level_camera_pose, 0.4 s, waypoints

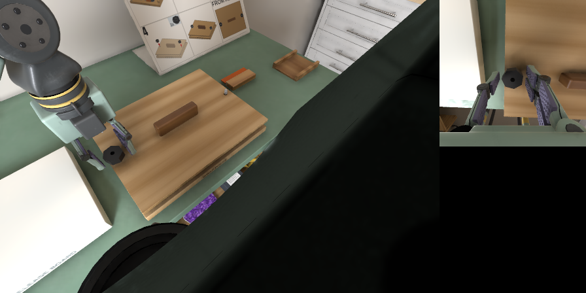R -217 344 220, 0 100 0, 71 0 70, 51. Base. Head -41 56. Camera 419, 0 83 56, 100 0 0
R446586305500600500571500570051 B500500500 E500500

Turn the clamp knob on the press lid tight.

R446586305500600500511500599029
